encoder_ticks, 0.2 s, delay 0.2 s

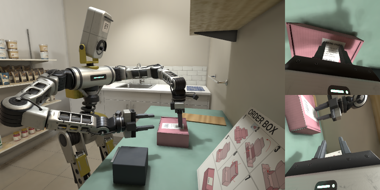R joints 69 54 -96 110 101 20 -119, 517 -70 150, 65 76 0, 0 0 100, 40. L joints 96 20 -105 65 -84 79 -113, 572 134 88, 8 3 -100, 40 -92 0, 43. Torso joints 443. Base. Camera 866 -643 405, -55 81 -20, 82 57 0
2830,2666,951,3297,3192,2275,690,40,3137,2279,853,2788,1092,2944,765,43,443,0,0,2048

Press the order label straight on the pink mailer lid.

2830,2665,951,3295,3190,2275,693,40,3130,2277,852,2782,1087,2937,763,43,443,0,0,2048
